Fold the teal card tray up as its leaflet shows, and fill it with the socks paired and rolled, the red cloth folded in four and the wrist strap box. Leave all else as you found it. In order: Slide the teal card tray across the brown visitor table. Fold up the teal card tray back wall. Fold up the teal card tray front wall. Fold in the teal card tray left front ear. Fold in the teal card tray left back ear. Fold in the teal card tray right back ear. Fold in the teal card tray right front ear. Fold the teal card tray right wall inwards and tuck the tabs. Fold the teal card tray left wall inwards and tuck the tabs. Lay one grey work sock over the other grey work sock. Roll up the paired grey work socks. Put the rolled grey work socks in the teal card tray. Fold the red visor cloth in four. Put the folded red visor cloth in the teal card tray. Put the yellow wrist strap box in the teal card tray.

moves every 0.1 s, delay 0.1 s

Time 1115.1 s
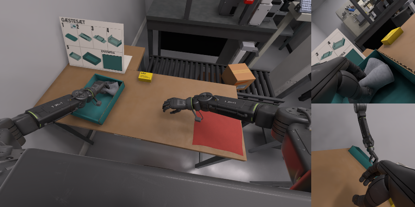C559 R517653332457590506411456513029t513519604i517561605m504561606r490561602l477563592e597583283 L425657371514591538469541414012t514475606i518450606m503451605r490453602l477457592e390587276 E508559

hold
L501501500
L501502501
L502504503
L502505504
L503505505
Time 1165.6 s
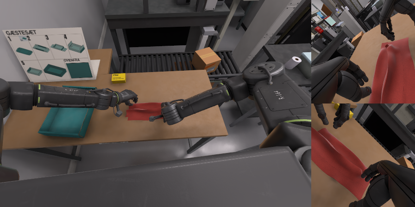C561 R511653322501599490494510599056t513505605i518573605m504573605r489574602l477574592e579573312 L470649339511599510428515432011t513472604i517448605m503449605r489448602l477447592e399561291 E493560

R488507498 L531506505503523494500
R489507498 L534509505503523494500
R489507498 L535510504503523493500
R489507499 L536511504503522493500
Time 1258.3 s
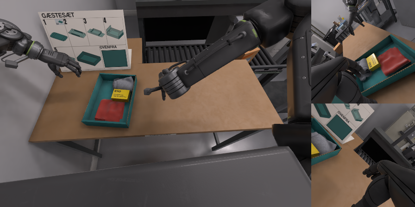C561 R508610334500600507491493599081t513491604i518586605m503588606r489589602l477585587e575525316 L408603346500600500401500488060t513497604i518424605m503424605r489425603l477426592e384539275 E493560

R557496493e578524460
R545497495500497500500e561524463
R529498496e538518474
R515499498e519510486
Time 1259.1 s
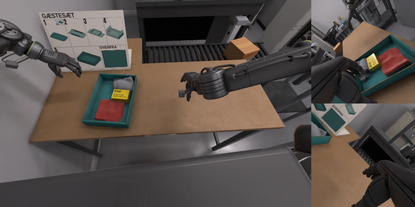C560 R532609333499600507485493599081t513491604i518586605m503588606r489589602l477585587e604533301 L408603346500600500401500488060t513497604i518424605m503424605r489425603l477426592e383539275 E493560

hold
hold
hold
hold
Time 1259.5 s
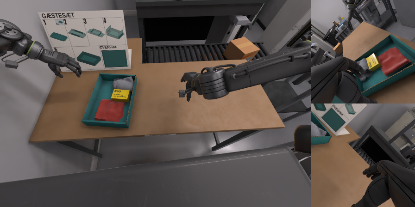C561 R532609332499600507486493599081t513491604i518586605m503588606r489589602l477585587e604533301 L408603346500600500401500488060t513497604i518424605m503424605r489425603l477426592e383539275 E493560

hold
hold
hold
hold
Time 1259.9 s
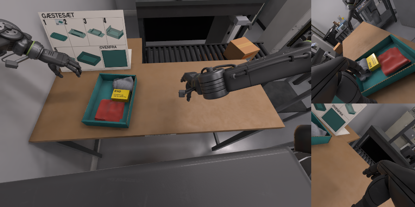C561 R532609332499600507486493599081t513491604i518586605m503588606r489589602l477585587e604533301 L408603346500600500401500488060t513497604i518424605m503424605r489425603l477426592e383539275 E493560

done
